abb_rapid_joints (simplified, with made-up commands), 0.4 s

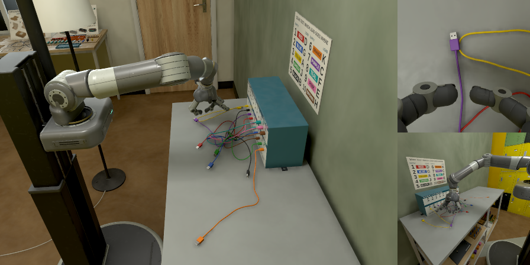R joints 11 77 67 92 131 -62 -115, 543 382 83, -9 27 -96, 93 37 2, 13, tips 0 -19 158, 30 123 159, 0 17 160, -30 122 159. Torso joints 890. Base. Camera 510 -1015 893, 0 83 -55, 100 -4 -5
MoveAbsJ [11.0,77.4,66.6,92.1,130.7,-62.3,-115.0], v10, fine, tool0;
g_MoveTo 13.4;
Set_thumb [0.0,-19.5,157.8];
Set_index [30.3,122.7,158.8];
Set_middle [0.0,17.2,159.8];
Set_ring [-30.3,122.2,159.2];
Set_torso [890.3];
Set_base [0.0,0.0,0.0];

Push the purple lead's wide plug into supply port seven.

MoveAbsJ [6.4,83.4,65.7,86.7,128.8,-65.3,-124.4], v150, fine, tool0;
g_MoveTo 13.5;
Set_thumb [0.0,-19.7,157.9];
Set_index [30.3,125.1,157.2];
Set_middle [0.0,17.9,159.9];
Set_ring [-30.3,125.3,156.3];
